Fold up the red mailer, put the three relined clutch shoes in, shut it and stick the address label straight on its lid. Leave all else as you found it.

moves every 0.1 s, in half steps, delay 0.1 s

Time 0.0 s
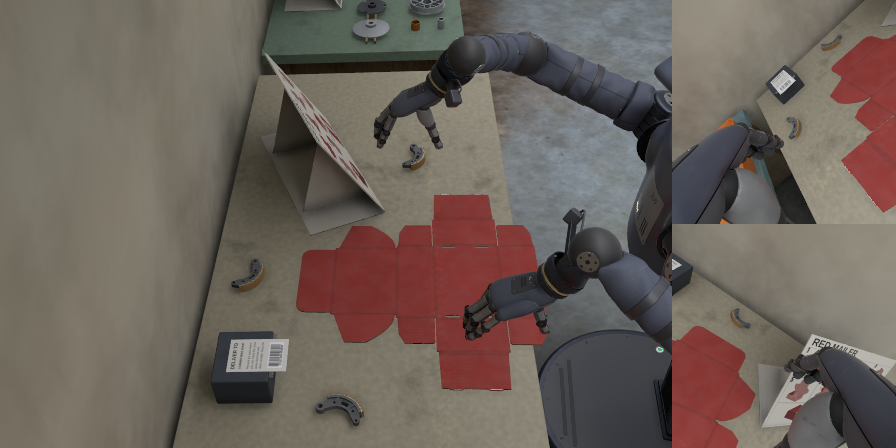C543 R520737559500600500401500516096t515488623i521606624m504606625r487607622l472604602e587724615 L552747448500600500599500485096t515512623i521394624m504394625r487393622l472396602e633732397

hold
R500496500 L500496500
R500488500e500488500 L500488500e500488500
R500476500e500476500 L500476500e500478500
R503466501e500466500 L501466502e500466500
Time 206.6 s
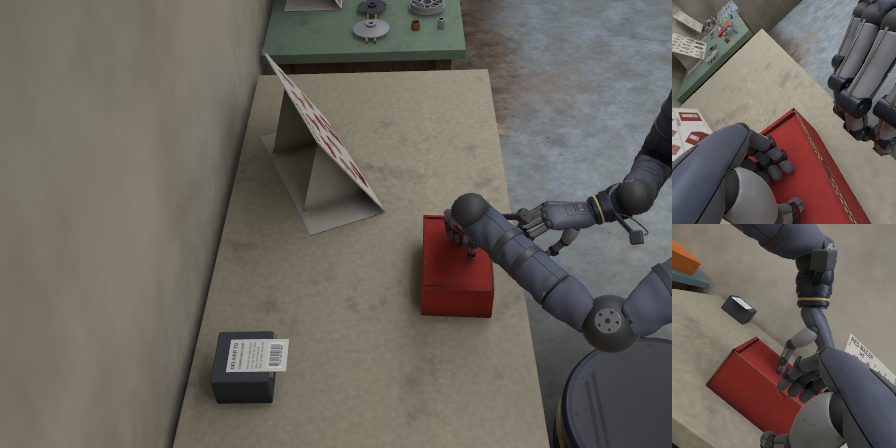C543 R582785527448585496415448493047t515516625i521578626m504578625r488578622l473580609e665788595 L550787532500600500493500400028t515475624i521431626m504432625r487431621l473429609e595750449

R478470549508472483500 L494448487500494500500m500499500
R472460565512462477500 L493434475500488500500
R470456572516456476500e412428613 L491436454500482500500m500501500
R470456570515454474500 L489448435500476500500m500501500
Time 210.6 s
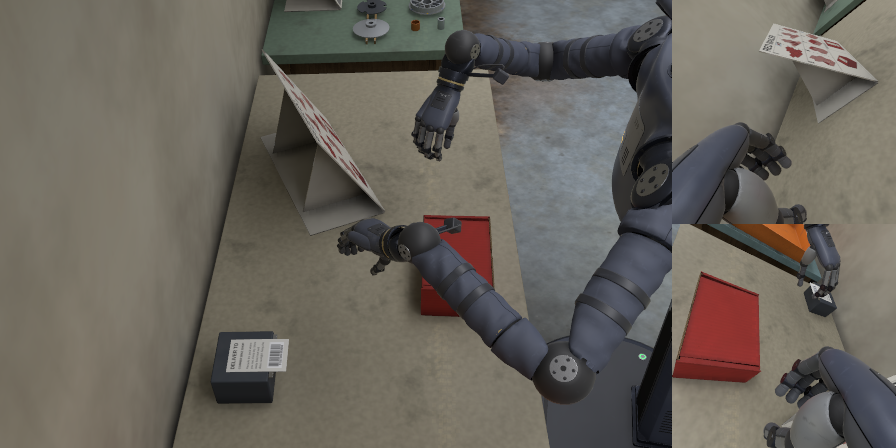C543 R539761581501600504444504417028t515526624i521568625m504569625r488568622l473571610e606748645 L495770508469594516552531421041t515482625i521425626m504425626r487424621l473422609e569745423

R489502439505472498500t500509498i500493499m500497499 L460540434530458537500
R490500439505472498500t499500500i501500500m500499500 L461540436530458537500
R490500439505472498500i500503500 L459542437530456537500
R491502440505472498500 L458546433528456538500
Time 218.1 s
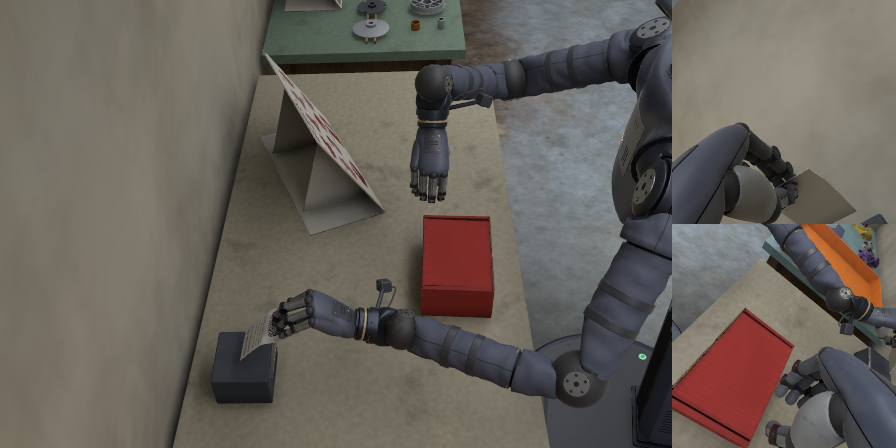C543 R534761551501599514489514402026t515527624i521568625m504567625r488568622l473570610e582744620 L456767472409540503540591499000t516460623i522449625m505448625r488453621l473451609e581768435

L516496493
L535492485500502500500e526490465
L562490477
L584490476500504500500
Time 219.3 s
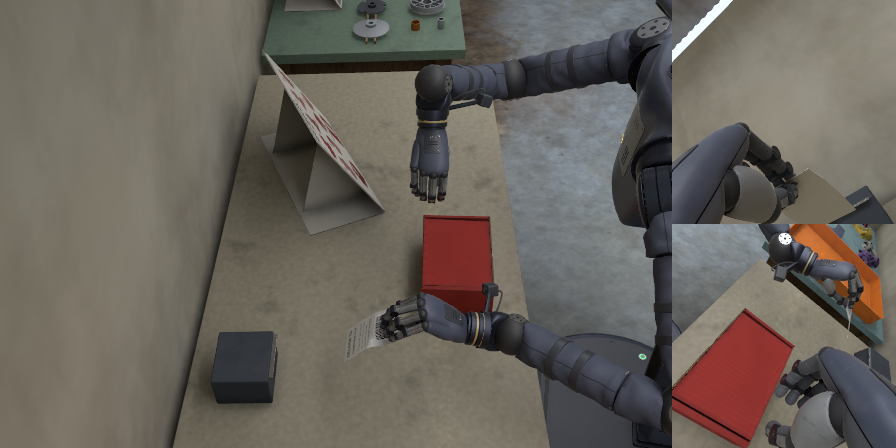C543 R534761551501599514489514402026t515527624i521568625m504567625r488568622l473570610e582744620 L508768470409541505541591498000t516460623i522449625m505448625r488453621l473451609e617759412

L579502566
L566496585500502500500
L558494597
L556492602
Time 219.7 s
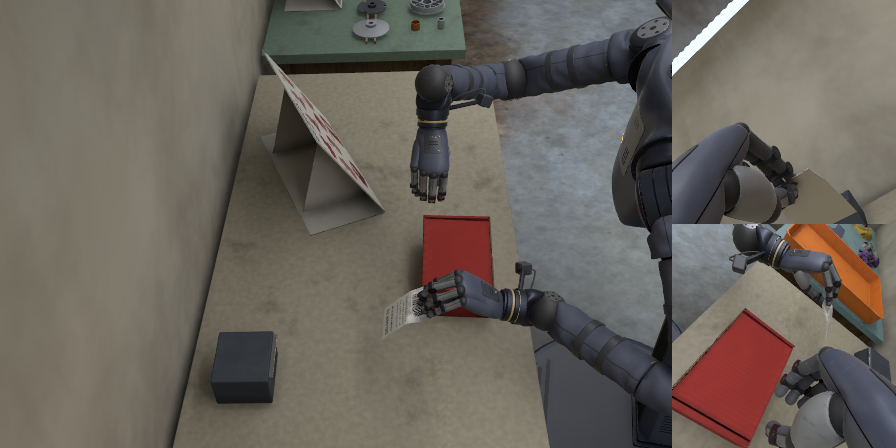C543 R534761551501599514489514402026t515527624i521568625m504567625r488568622l473570610e582744620 L524768485409541506541591498000t516460623i522449625m505448625r488453621l473451609e627764416

L555492605500502500500
L557492604498504501500
L557492604e517544578
L554492603500504500500
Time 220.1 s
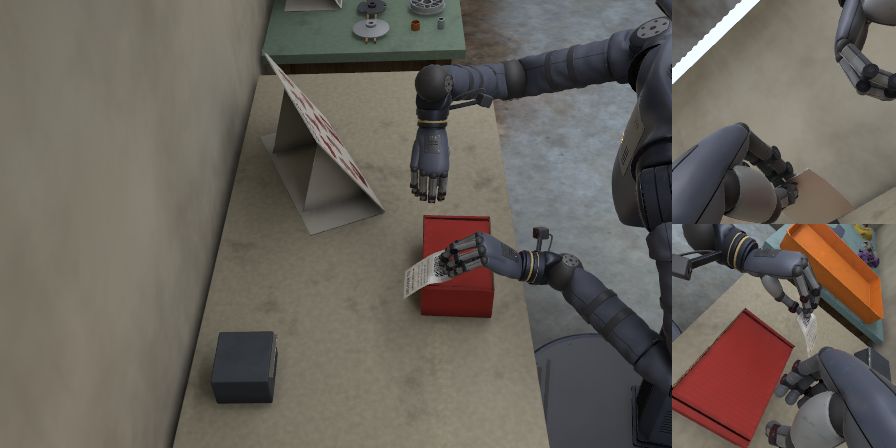C543 R534761551501599514489514402026t515527624i521568625m504567625r488568622l473570610e582744620 L536767507409541506541591497000t516460623i522449625m505448625r488453621l473451609e632776432

L554492603
L552494599
L546502585501504502500
L535512565
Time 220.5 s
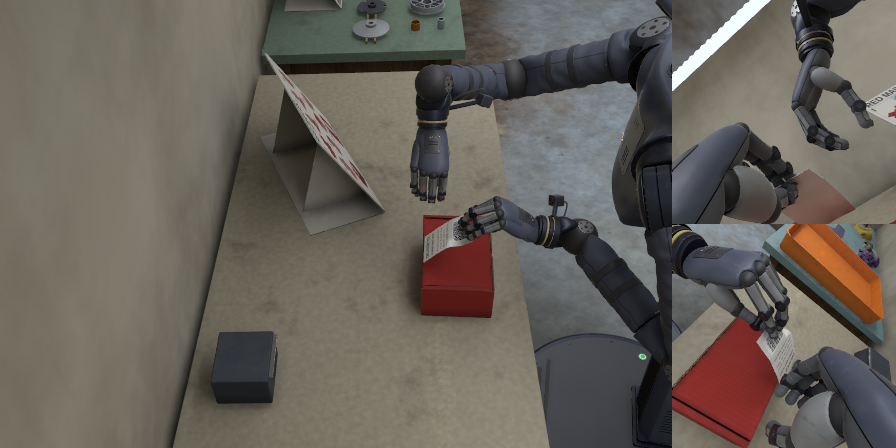C543 R534761551501599514489514402026t515527624i521568625m504567625r488568622l473570610e582744620 L547765528409541507541591496000t516460623i522449625m505448625r488453621l473451609e637784451

L521526539t503490497
R500502496 L510536518
R500518489 L505540507
R500536480 L504538500
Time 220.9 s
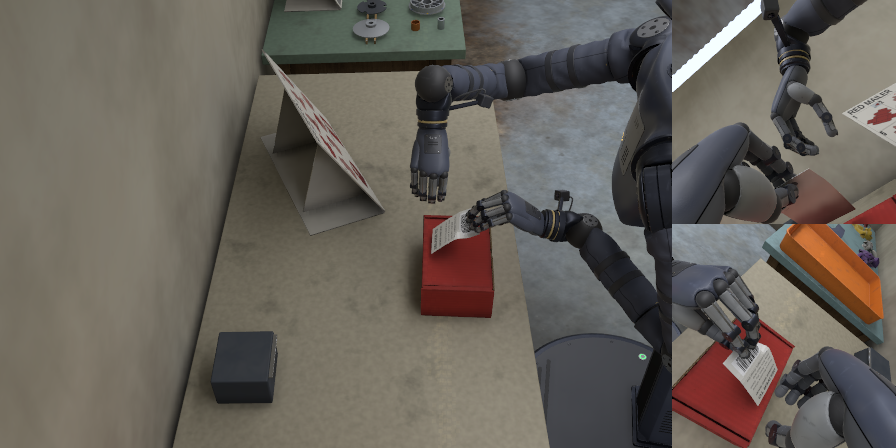C543 R534762551501599514489514402026t515527624i521568625m504567625r488568622l473570610e582744620 L551771536409540508540592496000t516460624i522449625m505448625r488453621l473451609e638785458

R500554470 L508534499
R499564463 L510532498e496500491
R502564471 L510528498e496500491
R505558481 L508524499e498498495
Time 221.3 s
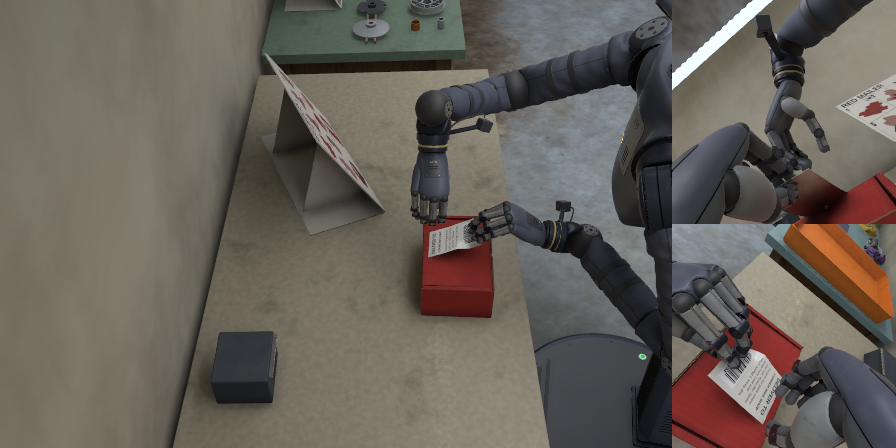C543 R534774544501599514489514402026t515527624i521568625m504567625r488568622l473570610e583748617 L553778536409540509540592496000t516460624i522449625m505448625r488453621l473451609e638785456

R505550491 L507518501e501498497
R505542498 L506512499e501500497
R503532501 L502506499
R500524500 L500502500
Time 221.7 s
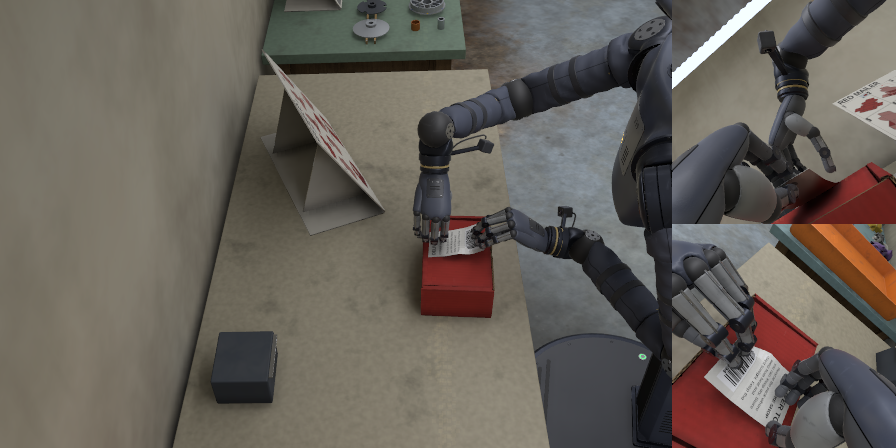C543 R535784543501599514489514402026t515527624i521568625m504567625r488568622l473570610e585753615 L555782536409540509540592496000t516460624i522449625m505448625r488453621l473451609e638785455

R500516500
R500512500
R501512502
hold
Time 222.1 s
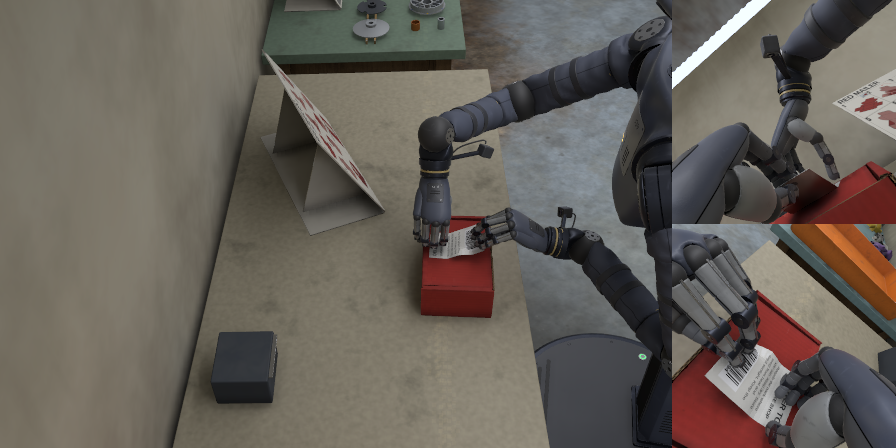C543 R535786542501599513489513401024t515527624i521566624m504566625r488568622l473570610e586755615 L554782536409540509540592496000t516460624i522449625m505448625r488453621l473451609e637785455

Ri501502501m500502501
Ri501503501
Ri501503502m500503501 Lt502492497i499506498m500503499
Lt501497499i500502499m500501499
Ri500504501m500503501 Lt500501500i500499500m500499500r500499500l500499500
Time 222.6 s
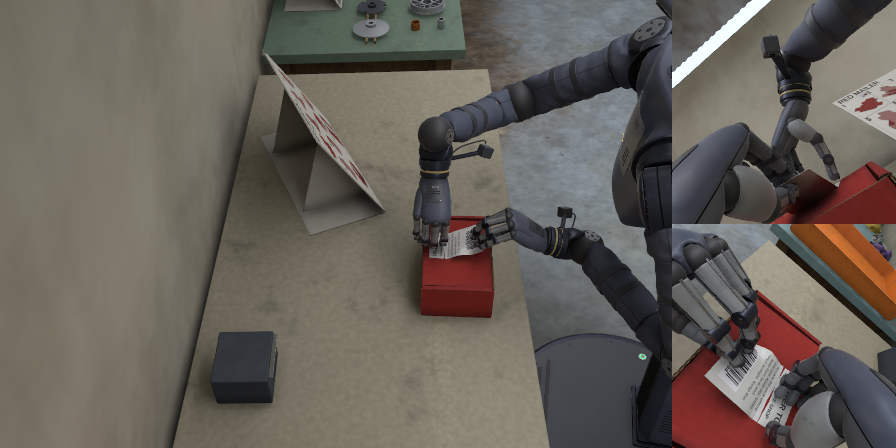C543 R535786542501599513489513401024t515527624i521565625m504566625r488568622l473570610e586755615 L554782536409540509540592496000t516460624i522449625m505448625r488453621l473451609e637785455

R502512504i500505501 Lt500502500i500498500m500498500r500497500l500497500
Rm500502501 Lt500503500i500497500m500496500r500496500l500496500
Lt500504500i500496500m500495500r500495500l500495500
Ri500506501 Lt500511500i500489500m500490500r500485501l499487500
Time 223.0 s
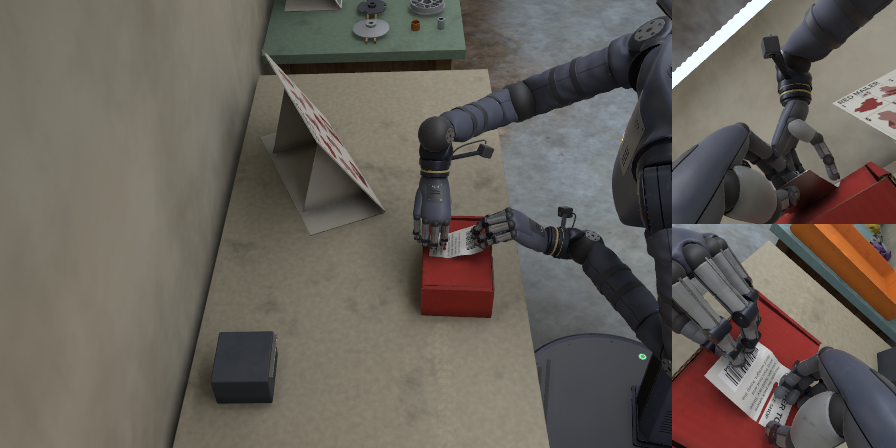C543 R535786542501599513489513401025t515527624i521566625m504567625r488568622l473570610e586755615 L555782536409540509540592496001t516462624i522447625m505446625r488451621l473448609e638785455

Lt500512500r500487500l500489500
Lt499510500i499493500r500490500l500493500
Ri500506502m500502502 Lt499506500r500496500l500495500
hold
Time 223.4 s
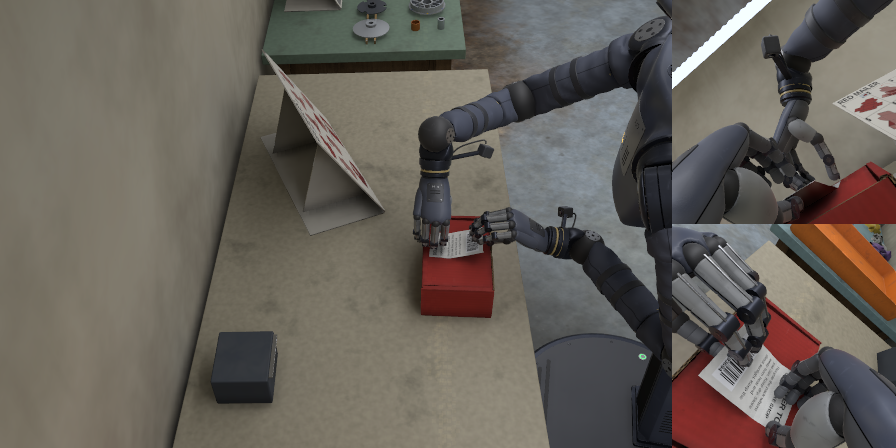C543 R535786542500599513489513401025t515527624i521566625m504568625r488568622l473570610e587755615 L555782536409540509540592496023t515475624i522437625m505436625r488437621l473436609e638785455

Ri500507502 L500498500
L500496500t499499500
L506498499t499498500m499499500
Ri500508501 L514500498t499497500
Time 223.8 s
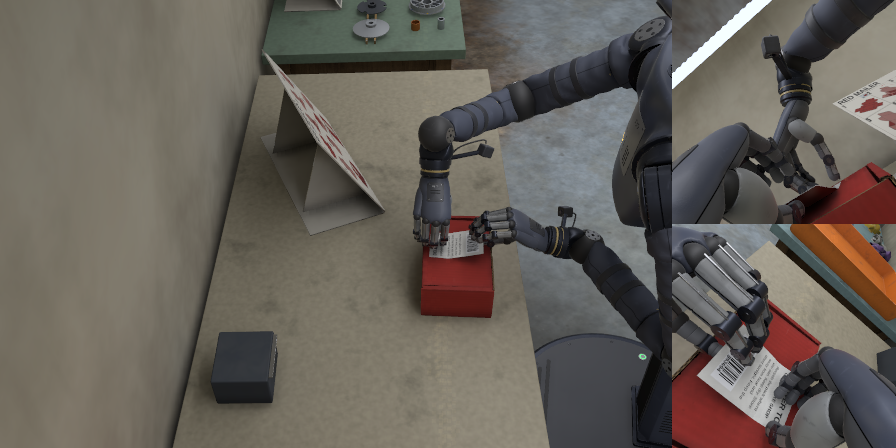C543 R535786542500599513489513401025t515527624i521566626m504568625r488568622l473570610e587755615 L555781536409540509540592496026t515477624i521436625m505436625r488435621l472433609e638785455

L523500497t499496500
L533496496
Ri500508501m500503501 L540494496t500496499
L542492497t500496499
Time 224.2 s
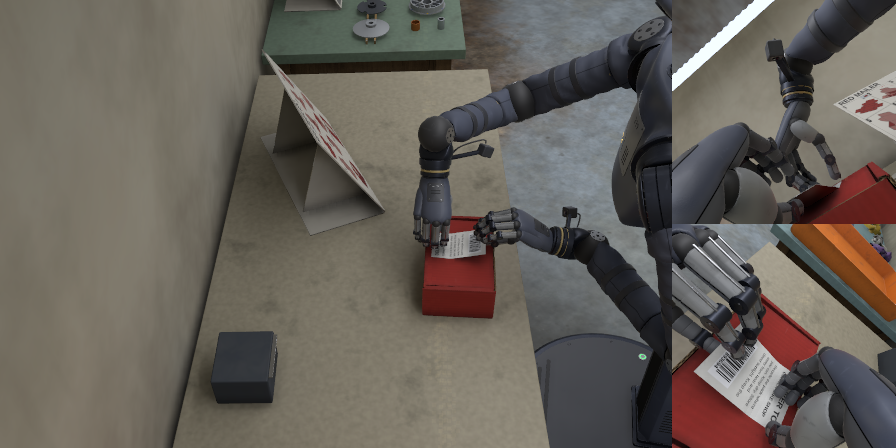C543 R535786542501599513490513401025t515527624i521567625m504567625r488568622l473570610e587755615 L558781535409540508540592496025t514476625i521436625m504435625r488435621l472433609e640784454

L550490495t500496499
Ri499506501m500503501 L548490494
R503514501 L541490495
R509514500 L531492497e514492492
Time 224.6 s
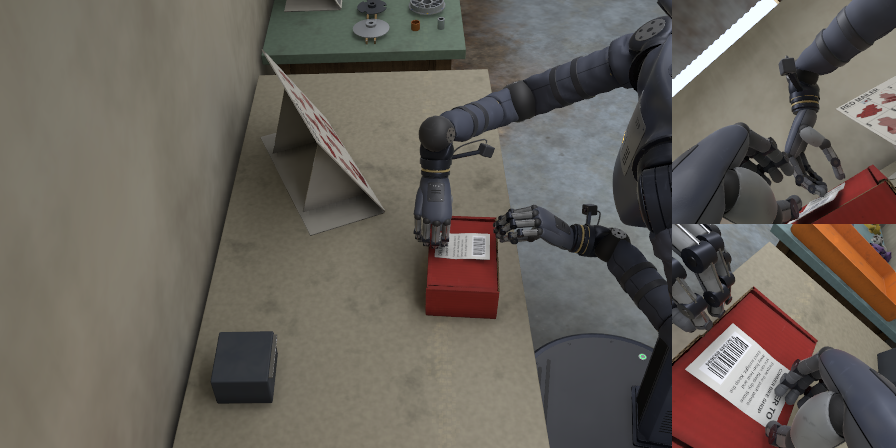C543 R535786542501599513489513401026t515527624i521568625m504567625r488568622l473570610e587755615 L568779534409540509540592496021t515471624i521436625m504435625r488435621l472433609e646782451

R522514499 L517496499e502496495
R534514498i500505501
R543514499
R546512500m500502501
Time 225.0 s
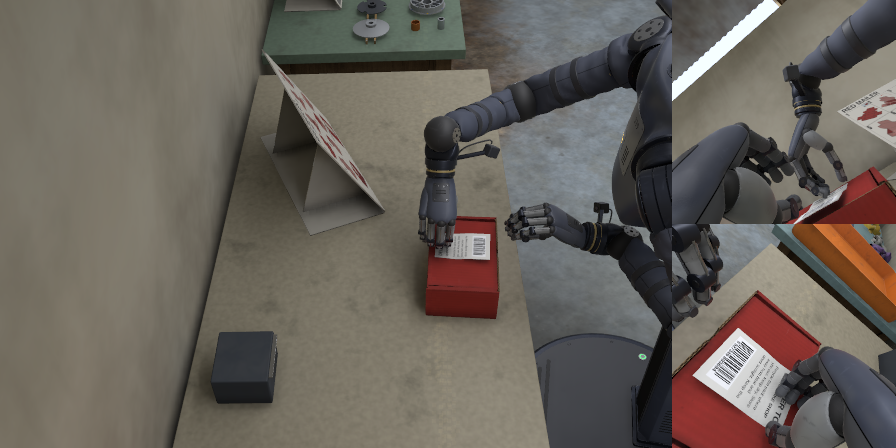C543 R539786542500599513489513401026t515527624i520568625m504568625r488568622l473570610e588756617 L573778534409540509540592496021t515471624i521436625m504435625r488435621l472433609e647780450

R547512497503498497500i501504501
R547514497
R545512498i502504502
R541510499m500501500
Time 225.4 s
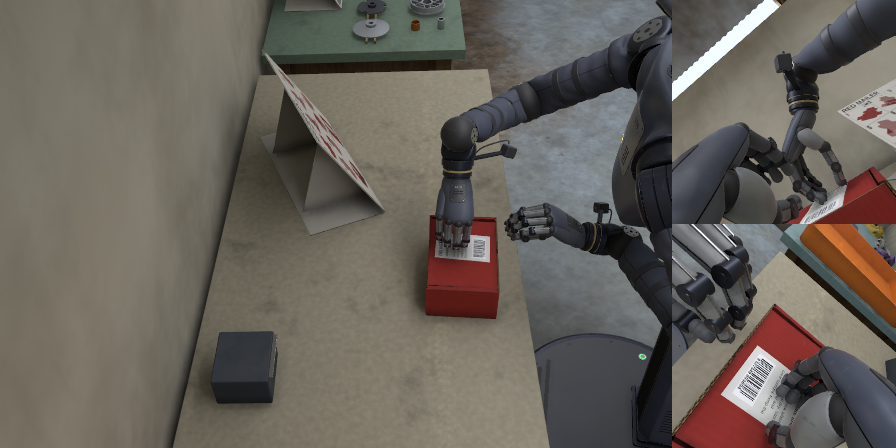C543 R547786541500599513489513401027t515527624i520569625m504568625r488568622l473570610e592759619 L573778534409540509540592496021t515471624i521436625m504435625r488435621l472433609e647781450

R535510500i502503501
R526510499
R517510499i502503501m500499500
hold
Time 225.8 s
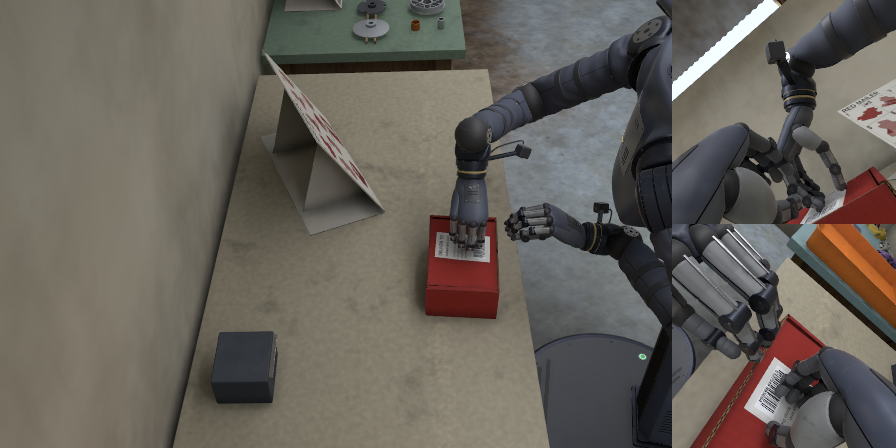C543 R554786540501599513489513401027t515527624i521568626m504569626r488568622l473570610e594760621 L573778534409540509540592496021t515471624i521436625m504435625r488435621l472433609e647781450

R505510502i501503501m500499500
hold
Ri501503500
R503510503
R503508503t500496500i500507500m500503500r500503500l500503500 L499500498t500505500i500494500m500495500r500494500l500495500
R503502503t500487500i500517500m500513500r500511500l500511500 L500496491t500514500i500486500m500487500r500486500l500487500
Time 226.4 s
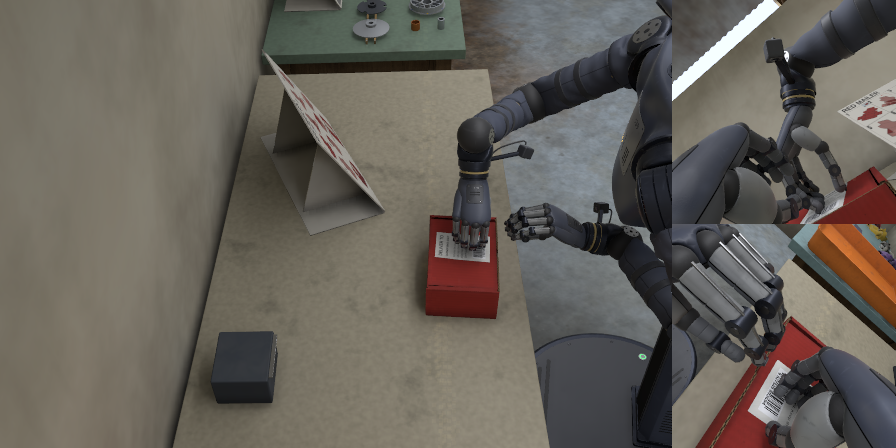C543 R555787540501599513490513401026t515527624i522568625m504568625r488568622l473570610e595760621 L573778534409540509540592496021t515471624i521436625m504435625r488435621l472433609e647781450

R503492503t501480500i500528499m500524499r500518500l500519499 L502492484t501521500i500479500m501485500r500479500l499480500
R502478505t501476500i500535497m500533498r500524500l500520497 L501488478t501525500i500476500m501481501r500482501l499477497
R503466512t500483500m500520499r500517500 L498484475t500519500i500482500m500481500r500483500l500484497
R509458525i499503500m500506500 L493476468r500489500
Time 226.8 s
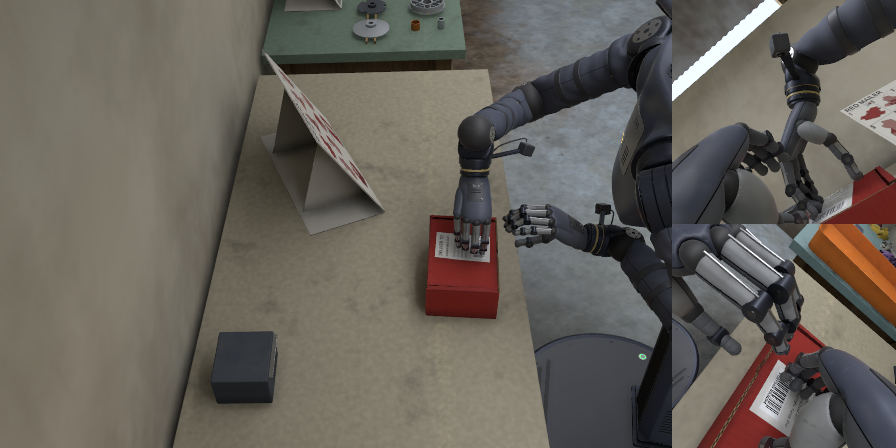C543 R555785541502599514490514401072t515507625i522595625m504592625r488587622l473589609e594759621 L573777531409540509540592496061t515492624i521414626m504418626r487415622l472411609e648779447

R513454540i499493502m500497501 L487472464l501498499
R519454559t500499500m500496501 L480470465
R524456570i500496501r500501500 L473470468
R526456578 L466468473
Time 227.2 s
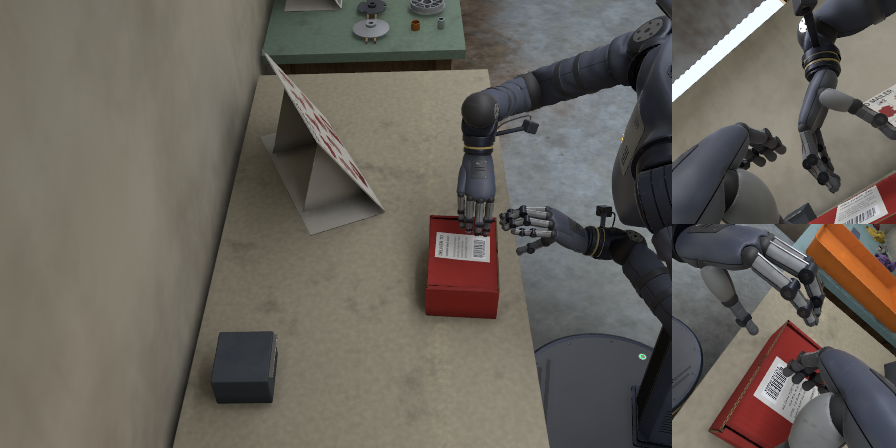C543 R558775549501599514490514402084t515498624i521598625m504597625r488596622l473595607e595756628 L570771524409540509540591496083t515503624i521404625m504405625r487404622l473405607e647776441

R527458580 L462468478
R526462578 L464474483e481504491
R522466569 L471480489e481506497
R516474552 L476486495e487506501
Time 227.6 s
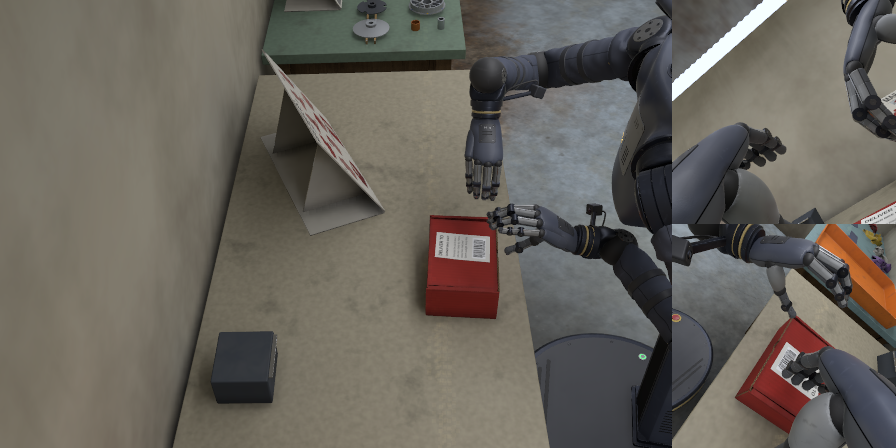C543 R564766566501599514490514401083t515498624i521596625m504596625r487596622l473595607e603750641 L562765519409540509540591496083t515503624i521404625m504404625r487404622l473405607e644776437

R512482536 L481488495e491504504
R506492519 L488494497
R502498505
L500500500
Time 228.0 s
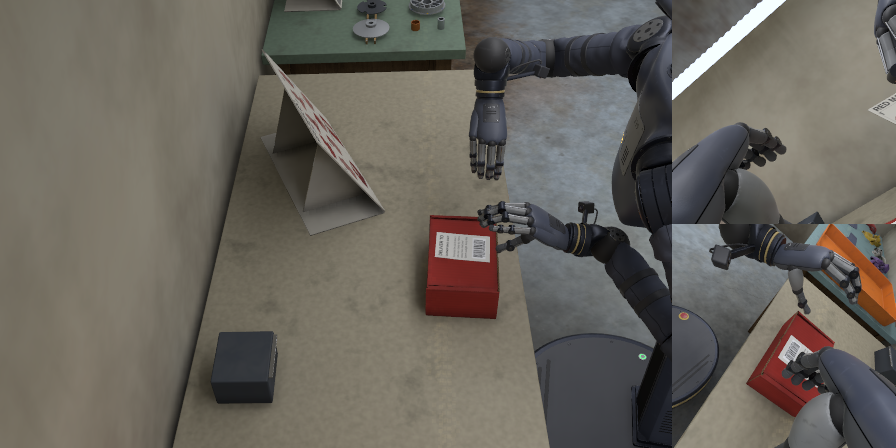C543 R566762575501599514490514401083t515498624i521596625m504596625r487597622l473595607e608747646 L558762518409540509540592496083t515503624i521404625m504404625r487404622l473405607e642777438

hold
hold
hold
hold
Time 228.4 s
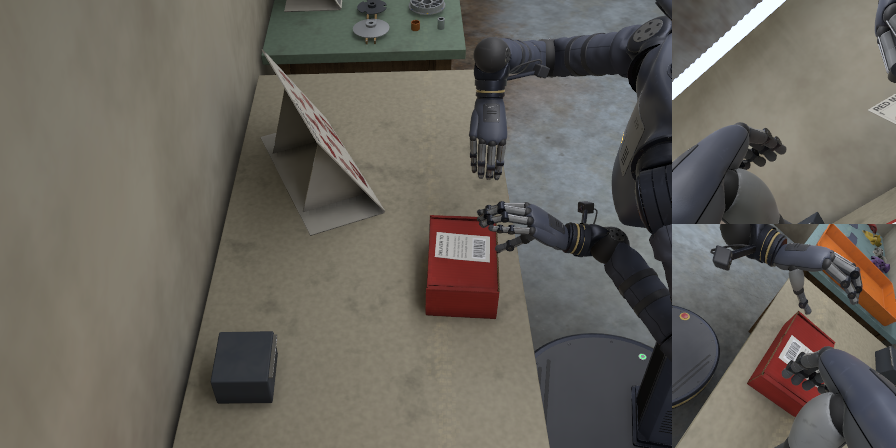C543 R567762575501599514490514402083t515498624i521596625m504596625r487597622l473595607e608747646 L558762518409540509540592496083t515503624i521404625m504404625r487404622l473405607e642777438

hold
hold
hold
hold
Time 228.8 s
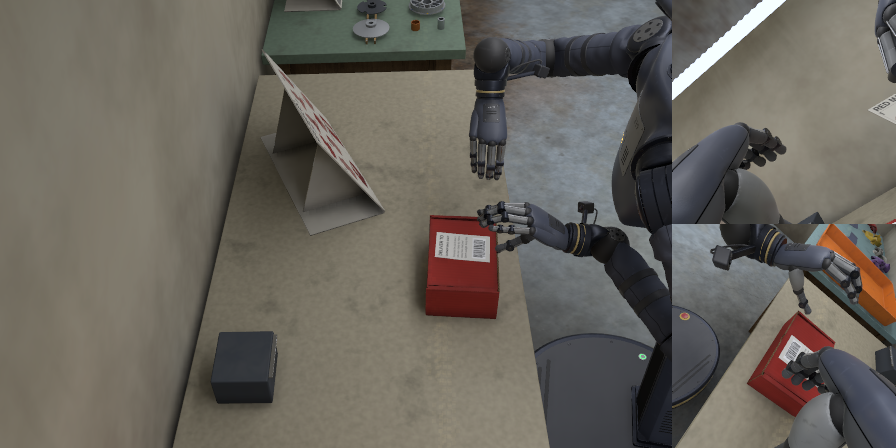C543 R566762575502599514490514402083t515498624i521596625m504596625r487597622l473595607e608747646 L558762518409540509540592496083t515503624i521404625m504404625r487404622l473405607e642777438

hold
hold
hold
hold
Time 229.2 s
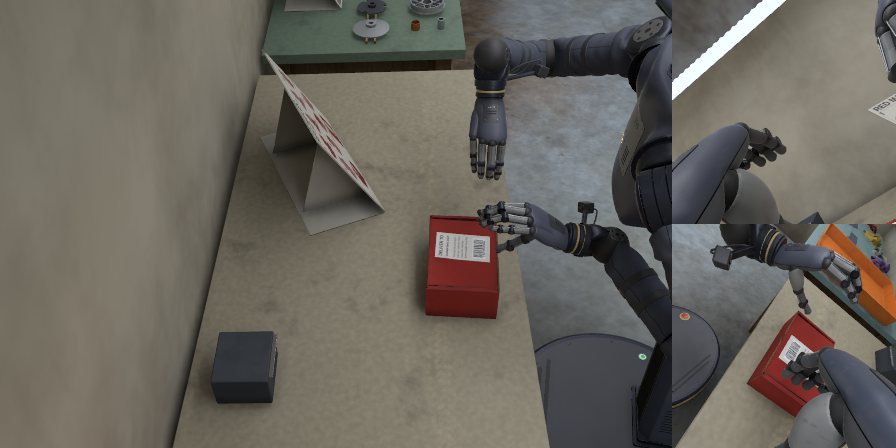C543 R566762575501599514490514402083t515498624i521596625m504596625r487597622l473595607e608747646 L558762518409540509540592496083t515503624i521404625m504404625r487404622l473405607e642777438

done
